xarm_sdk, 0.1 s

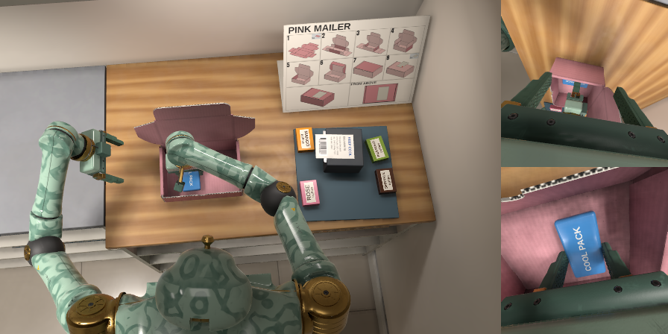R 495 65 878, 0 0 -100, -2 100 0, 54. L 498 250 1010, 1 -46 -89, 100 0 0, 100. Base. Camera 31 -75 2306, 31 -3 -95, -8 -100 1
right.set_servo_cartesian([494.8, 64.7, 878.3, -179.7, 0.0, -179.1])
right.set_gripper_position(421)
left.set_servo_cartesian([498.2, 249.9, 1010.0, 179.7, 27.7, 90.1])
left.set_gripper_position(773)
base.move(0.0, 0.0, 0.0)

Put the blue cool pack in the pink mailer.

right.set_servo_cartesian([495.3, 64.8, 871.8, -179.9, 0.2, -179.0])
right.set_gripper_position(381)
left.set_servo_cartesian([498.1, 249.7, 1010.1, 179.7, 27.7, 90.1])
